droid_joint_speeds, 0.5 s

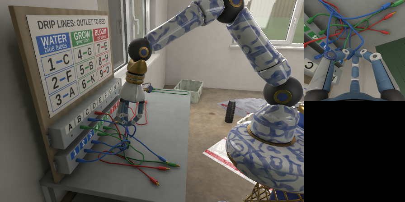R joints 41 35 44 95 -28 50 -88, 588 -72 186, 21 2 -98, -17 99 -1, 5, tips 0 -13 146, 5 7 144, -6 7 144. Torso joints 513. Base. Camera 608 530 529, -16 -90 -40, -98 18 0

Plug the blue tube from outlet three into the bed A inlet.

[-0.14, 0.14, 0.02, -0.23, -0.07, 0.15, -0.16, 0.95, 0.000, -0.005, 0.003, 0.005, 0.002, 0.006, -0.004, 0.004, 0.006, 0.000, 0.000, 0.000, 0.000]
